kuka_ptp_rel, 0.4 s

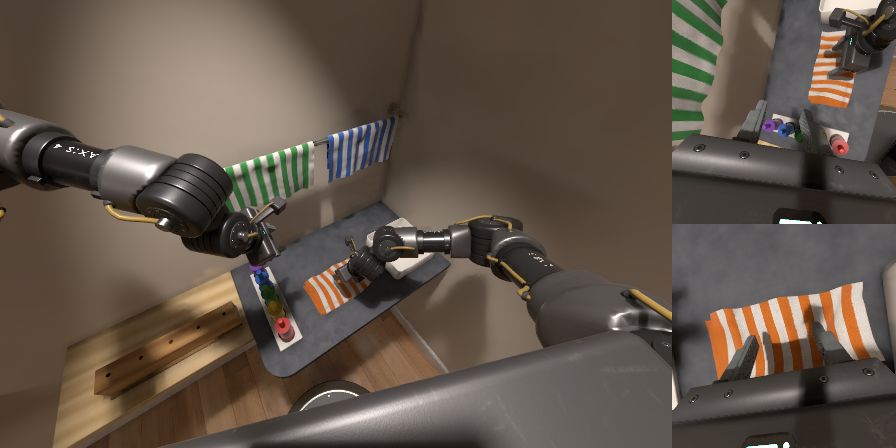R joints 56 30 -92 99 -44 -47 112, 514 -126 60, 43 19 -88, 40 -92 0, 72. L joints 106 16 -107 132 -68 -32 129, 483 64 335, 51 -26 -82, -84 -32 -43, 45. Torso joints 879. Base. Head -11 49. Camera 127 -16 772, 65 -13 -75, -20 -98 0

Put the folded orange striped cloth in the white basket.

R: PTP_REL {A1 -2.40, A2 -0.93, A3 -2.10, A4 -4.44, A5 7.61, A6 1.01, A7 -6.49}
L: PTP_REL {A1 -0.08, A2 -0.01, A3 -0.04, A4 -0.04, A5 0.02, A6 -0.08, A7 -0.04}
